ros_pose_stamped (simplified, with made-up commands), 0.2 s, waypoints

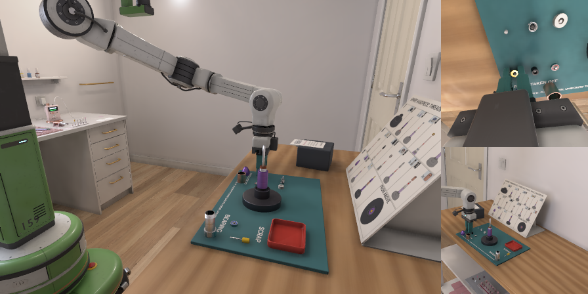R 845 177 23, 0 0 -100, 1 -100 0, 13. Base. Camera 965 -584 340, -31 90 -29, 95 32 0
pose: {position: {x: 0.8448, y: 0.1769, z: 0.0226}, orientation: {x: 1.000, y: 0.003, z: 0.000, w: 0.001}}
gripper: {position: 0.0134}
base: {forward: 0.0000, left: 0.0000, turn_left: 0.000}

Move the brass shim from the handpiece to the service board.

pose: {position: {x: 0.8453, y: 0.1771, z: 0.0197}, orientation: {x: 1.000, y: 0.003, z: 0.001, w: 0.001}}
gripper: {position: 0.0105}
